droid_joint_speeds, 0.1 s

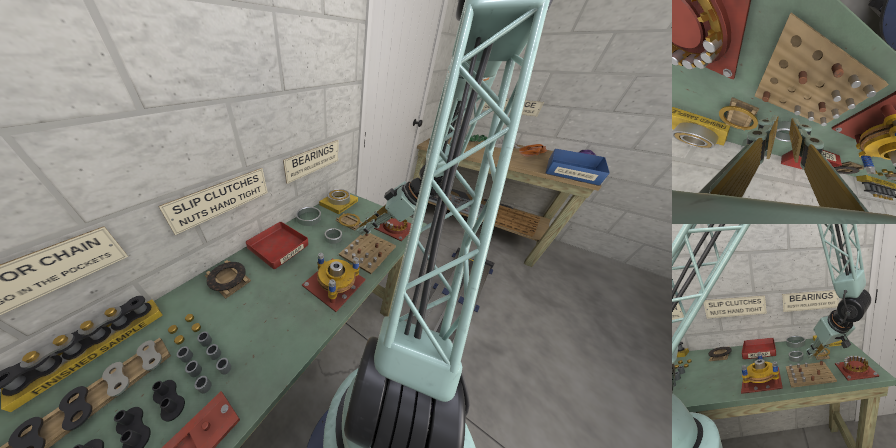R joints 72 34 126 65 45 29, 422 -496 85, 60 23 -77, -37 93 -1, 25. Torso joints 27. Base. Camera 36 144 670, 51 -61 -61, -76 -65 0

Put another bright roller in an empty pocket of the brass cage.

[-0.02, 0.06, 0.13, 0.20, -0.08, -0.24, 0.86, 0.000, 0.000, 0.000, 0.00]
